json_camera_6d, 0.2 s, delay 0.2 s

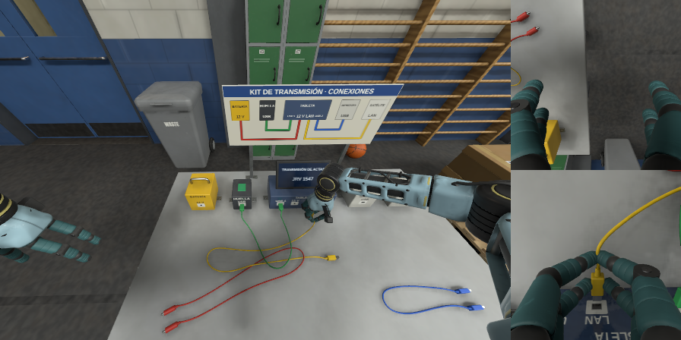R 226 177 663, -1 70 71, -100 1 -1, 0, tips 18 -4 130, 19 7 130, -19 15 131, -19 -11 131. L -431 173 374, 0 71 70, -100 0 -1, 112, tips 19 66 131, 19 -66 131, -19 -66 131, -19 66 131. Base. Camera 640, 0 -71 -70
{"right": {"position": [0.226, 0.177, 0.663], "rotation": [0.013, 0.712, -0.702, -1.000, 0.005, -0.013], "gripper": 0.000, "thumb": [0.018, -0.004, 0.130], "index": [0.019, 0.007, 0.130], "middle": [-0.019, 0.015, 0.131], "ring": [-0.019, -0.011, 0.131]}, "left": {"position": [-0.431, 0.173, 0.374], "rotation": [0.009, 0.702, -0.712, -1.000, 0.003, -0.009], "gripper": 0.112, "thumb": [0.019, 0.066, 0.131], "index": [0.019, -0.066, 0.131], "middle": [-0.019, -0.066, 0.131], "ring": [-0.019, 0.066, 0.131]}, "base": [0.000, 0.000, 0.000]}

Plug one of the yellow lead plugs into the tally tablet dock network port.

{"right": {"position": [0.227, 0.175, 0.667], "rotation": [0.021, 0.721, -0.693, -1.000, 0.012, -0.018], "gripper": 0.000, "thumb": [0.018, 0.022, 0.112], "index": [0.019, -0.031, 0.101], "middle": [-0.019, -0.026, 0.103], "ring": [-0.019, 0.028, 0.102]}, "left": {"position": [-0.431, 0.173, 0.374], "rotation": [0.009, 0.702, -0.712, -1.000, 0.003, -0.009], "gripper": 0.112, "thumb": [0.019, 0.066, 0.131], "index": [0.019, -0.066, 0.131], "middle": [-0.019, -0.066, 0.131], "ring": [-0.019, 0.066, 0.131]}, "base": [0.000, 0.000, 0.000]}
